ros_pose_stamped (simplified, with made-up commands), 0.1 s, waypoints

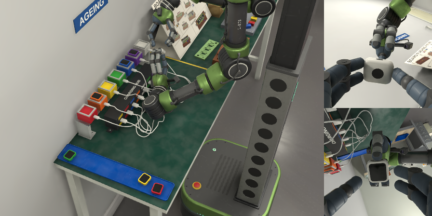R 373 107 263, -29 81 -51, -95 -16 28, 45, tips 0 -32 145, 12 31 147, -12 31 146. L 358 146 237, 37 -72 59, -13 -67 -74, 38, tips 0 28 145, 12 -27 147, -12 -28 146. Base. Camera -214 1330 1292, 30 -63 -72, -90 -43 0
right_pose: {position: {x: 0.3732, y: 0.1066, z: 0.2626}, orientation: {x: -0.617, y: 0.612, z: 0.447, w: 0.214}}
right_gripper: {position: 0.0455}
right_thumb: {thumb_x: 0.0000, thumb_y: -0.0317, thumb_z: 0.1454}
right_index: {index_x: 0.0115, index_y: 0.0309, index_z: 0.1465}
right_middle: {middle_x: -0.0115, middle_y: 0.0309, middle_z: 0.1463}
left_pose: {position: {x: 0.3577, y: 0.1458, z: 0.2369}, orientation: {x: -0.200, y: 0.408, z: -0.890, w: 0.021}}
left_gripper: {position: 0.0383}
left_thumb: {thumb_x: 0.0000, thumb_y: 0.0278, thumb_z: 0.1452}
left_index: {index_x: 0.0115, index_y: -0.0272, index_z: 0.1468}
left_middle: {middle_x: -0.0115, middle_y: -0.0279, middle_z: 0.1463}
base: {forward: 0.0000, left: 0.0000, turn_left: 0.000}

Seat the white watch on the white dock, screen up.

right_pose: {position: {x: 0.3659, y: 0.1260, z: 0.2500}, orientation: {x: -0.617, y: 0.612, z: 0.447, w: 0.214}}
right_gripper: {position: 0.0462}
right_thumb: {thumb_x: 0.0000, thumb_y: -0.0320, thumb_z: 0.1456}
right_index: {index_x: 0.0115, index_y: 0.0313, index_z: 0.1467}
right_middle: {middle_x: -0.0115, middle_y: 0.0311, middle_z: 0.1467}
left_pose: {position: {x: 0.3576, y: 0.1461, z: 0.2369}, orientation: {x: -0.201, y: 0.410, z: -0.889, w: 0.020}}
left_gripper: {position: 0.0239}
left_thumb: {thumb_x: 0.0000, thumb_y: 0.0217, thumb_z: 0.1438}
left_index: {index_x: 0.0115, index_y: -0.0215, index_z: 0.1452}
left_middle: {middle_x: -0.0115, middle_y: -0.0240, middle_z: 0.1457}
base: {forward: -0.0002, left: 0.0000, turn_left: 0.000}
